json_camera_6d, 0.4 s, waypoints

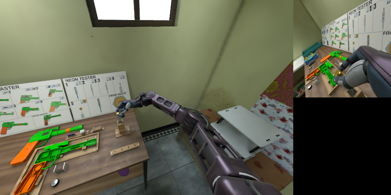R -154 86 533, -57 73 -39, -80 -36 48, 4, tips 13 26 105, 13 50 106, 6 36 62, -8 34 55, -18 33 50. Base. Camera 561, 0 -80 -61
{"arm": {"position": [-0.154, 0.086, 0.533], "rotation": [-0.210, -0.584, -0.784, -0.797, -0.363, 0.483], "gripper": 0.004, "thumb": [0.013, 0.026, 0.105], "index": [0.013, 0.050, 0.106], "middle": [0.006, 0.036, 0.062], "ring": [-0.008, 0.034, 0.055], "little": [-0.018, 0.033, 0.050]}, "base": [0.000, 0.000, 0.000]}

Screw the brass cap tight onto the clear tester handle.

{"arm": {"position": [-0.152, 0.088, 0.531], "rotation": [-0.315, -0.662, -0.680, -0.427, -0.541, 0.725], "gripper": 0.000, "thumb": [0.019, 0.066, 0.081], "index": [0.022, 0.013, 0.080], "middle": [0.006, 0.036, 0.057], "ring": [-0.008, 0.034, 0.051], "little": [-0.017, 0.034, 0.046]}, "base": [0.000, 0.000, 0.000]}
